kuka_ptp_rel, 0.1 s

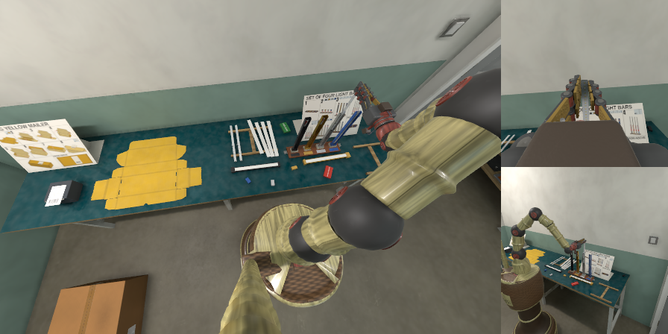R joints 56 10 30 108 -60 -74 29, 573 -392 1220, 100 0 1, 0 -100 -4, 14. Torso joints 254. Base. Head -9 64. Camera 36 178 1724, 43 -6 -90, -15 -99 0

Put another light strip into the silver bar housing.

PTP_REL {A1 -0.07, A2 0.61, A3 0.56, A4 -0.12, A5 0.32, A6 -0.50, A7 -0.95}
GRIP(7.4)
